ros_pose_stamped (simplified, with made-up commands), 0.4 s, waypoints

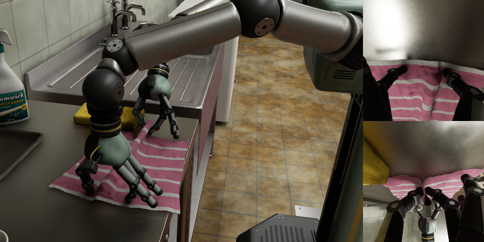R 583 347 44, 5 66 -75, -100 8 0, 0, tips 0 -7 146, 23 78 145, 0 9 148, -23 78 145. L 603 612 22, -2 2 -100, 99 -11 -2, 70, tips 0 48 144, 23 -103 129, 0 -40 146, -23 -100 132. Camera 381 1247 529, 11 -89 -45, -99 -14 4
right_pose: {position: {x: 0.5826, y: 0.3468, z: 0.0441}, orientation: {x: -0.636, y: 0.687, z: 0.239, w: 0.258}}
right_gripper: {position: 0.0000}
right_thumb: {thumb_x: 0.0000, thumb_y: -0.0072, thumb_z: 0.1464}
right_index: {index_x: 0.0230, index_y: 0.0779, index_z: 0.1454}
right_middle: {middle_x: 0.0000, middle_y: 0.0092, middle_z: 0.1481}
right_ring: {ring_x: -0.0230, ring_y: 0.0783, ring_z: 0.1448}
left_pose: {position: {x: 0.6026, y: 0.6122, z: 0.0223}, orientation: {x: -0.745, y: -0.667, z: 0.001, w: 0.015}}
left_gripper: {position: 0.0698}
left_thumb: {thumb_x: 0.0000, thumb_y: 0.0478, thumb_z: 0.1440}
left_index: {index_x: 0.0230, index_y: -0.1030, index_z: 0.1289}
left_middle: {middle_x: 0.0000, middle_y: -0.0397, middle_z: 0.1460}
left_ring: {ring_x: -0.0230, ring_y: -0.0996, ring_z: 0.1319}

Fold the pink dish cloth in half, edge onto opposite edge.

right_pose: {position: {x: 0.5827, y: 0.3468, z: 0.0440}, orientation: {x: -0.635, y: 0.687, z: 0.239, w: 0.258}}
right_thumb: {thumb_x: 0.0000, thumb_y: 0.0073, thumb_z: 0.1395}
right_index: {index_x: 0.0230, index_y: 0.0778, index_z: 0.1454}
right_middle: {middle_x: 0.0000, middle_y: -0.0116, middle_z: 0.1382}
right_ring: {ring_x: -0.0230, ring_y: 0.0779, ring_z: 0.1449}
left_pose: {position: {x: 0.6027, y: 0.6130, z: 0.0193}, orientation: {x: -0.745, y: -0.667, z: 0.002, w: 0.016}}
left_gripper: {position: 0.0476}
left_thumb: {thumb_x: 0.0000, thumb_y: 0.0376, thumb_z: 0.1451}
left_index: {index_x: 0.0230, index_y: -0.1010, index_z: 0.1303}
left_middle: {middle_x: 0.0000, middle_y: -0.0355, middle_z: 0.1463}
left_ring: {ring_x: -0.0230, ring_y: -0.0988, ring_z: 0.1325}
